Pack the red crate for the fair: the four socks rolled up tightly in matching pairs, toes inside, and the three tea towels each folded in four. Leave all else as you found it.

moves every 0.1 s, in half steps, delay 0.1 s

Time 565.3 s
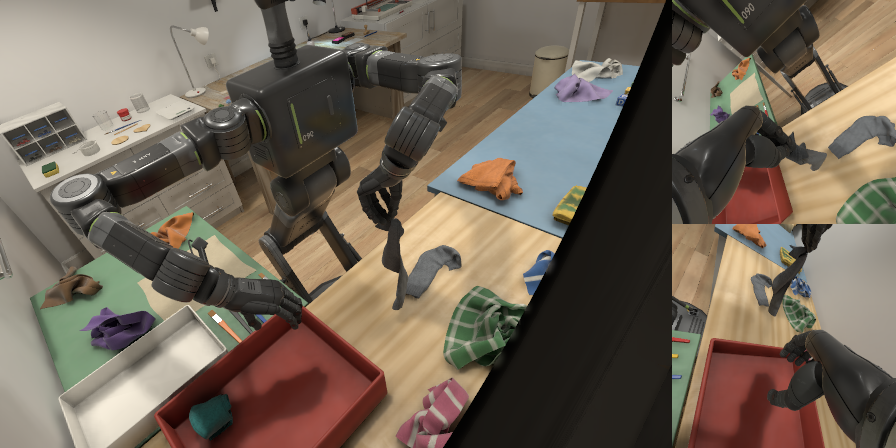C540 R436656364500600500596500526056t515511624i522583625m504583626r487583622l472584609e353596400 L500633406510599488570484431000t515453623i525454624m505452625r487453622l472451610e536588463

L468502476499524497500
L475504483498520499500
L482502487498514499500
L491498495498506499500
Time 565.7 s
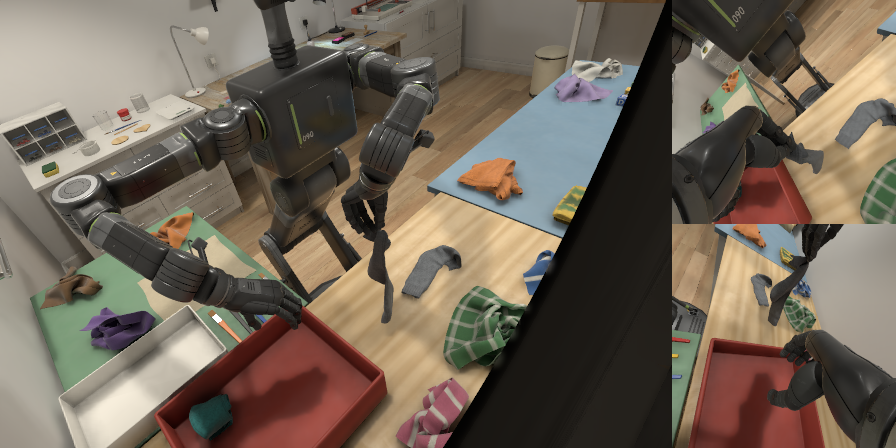C540 R436656364500600500596500526056t515511624i522583625m504583626r487583622l472584609e353596400 L493634400509599486557483419000t515453623i525454624m505452625r487453622l472451610e523586456

L497498501498502499500
hold
hold
hold
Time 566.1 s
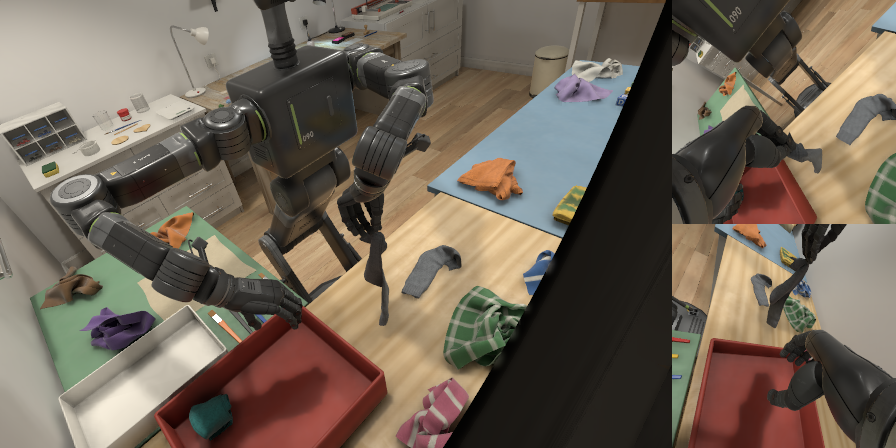C540 R436656364500600500596500526056t515511624i522583625m504583626r487583622l472584609e353596400 L492634399509598485554482418000t515453623i525454624m505452625r487453622l472451610e521586456

hold
R502498504 L501498505
R504498505 L503498507
hold
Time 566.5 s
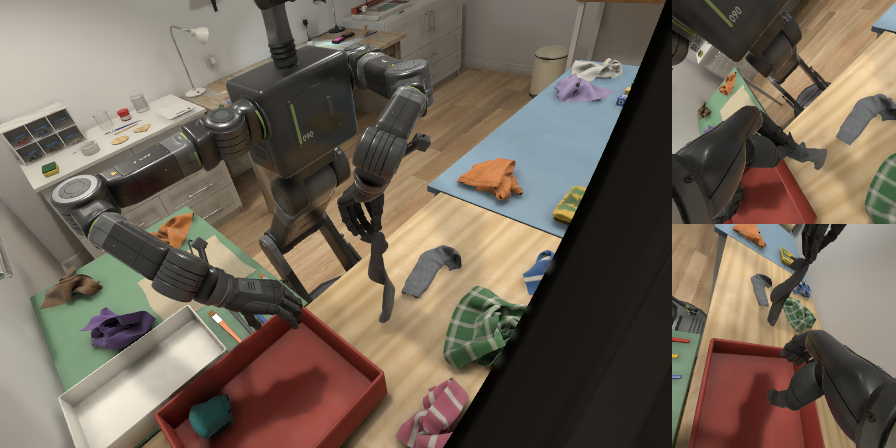C540 R437656364500600500596500526056t515511624i522583625m504583626r487583622l472584609e353596400 L492634399509598485554482418000t515453623i525454624m505452625r487453622l472451610e521586456

hold
hold
hold
hold
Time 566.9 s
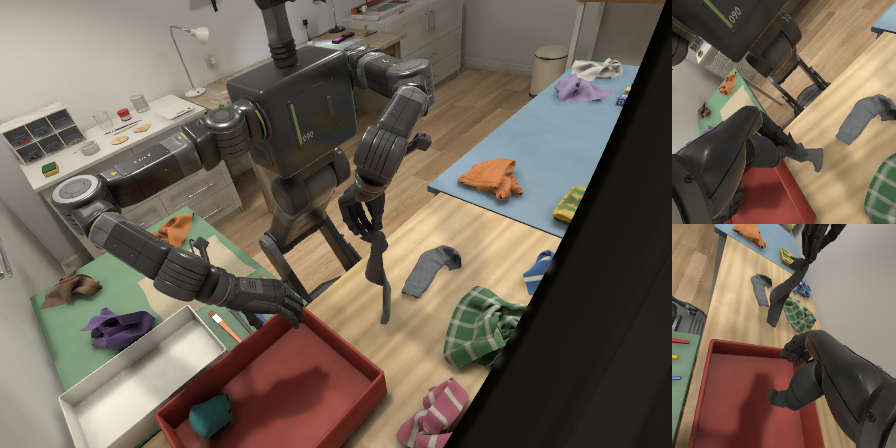C540 R437656364500600500596500526056t515511624i522583625m504583626r487583622l472585609e353596400 L492634399509598485554482418000t515453623i525454624m505452625r487453622l472451610e521586456

hold
hold
hold
hold
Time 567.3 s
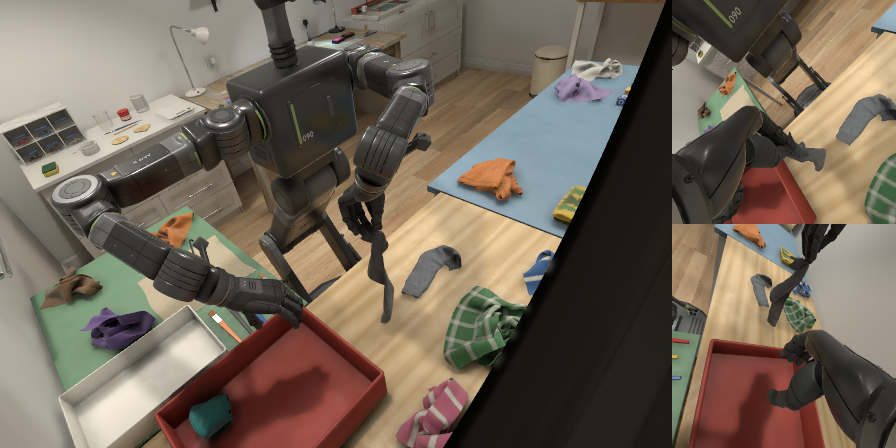C540 R437656364500600500596500526056t515511624i522583625m504583626r487583622l472584609e353596400 L492634399509598485554482418000t515453623i525454624m505452625r487453622l472451610e521586456

hold
hold
hold
hold
